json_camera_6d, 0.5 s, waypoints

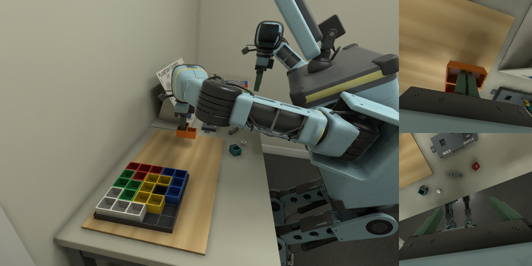R 262 -217 926, -6 87 49, 32 -45 83, 110. L -69 -20 860, -7 87 49, 15 -48 87, 3. Base. Camera 1290, 6 -87 -49
{"right": {"position": [0.262, -0.217, 0.926], "rotation": [-0.944, -0.212, 0.253, 0.324, -0.449, 0.833], "gripper": 0.110}, "left": {"position": [-0.069, -0.020, 0.860], "rotation": [-0.987, -0.132, 0.095, 0.147, -0.479, 0.865], "gripper": 0.003}, "base": [0.000, 0.000, 0.000]}

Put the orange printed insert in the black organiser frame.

{"right": {"position": [0.262, -0.217, 0.926], "rotation": [-0.944, -0.212, 0.253, 0.324, -0.449, 0.833], "gripper": 0.110}, "left": {"position": [-0.082, 0.048, 0.719], "rotation": [-0.894, 0.164, -0.416, -0.442, -0.468, 0.765], "gripper": 0.000}, "base": [0.000, 0.000, 0.000]}
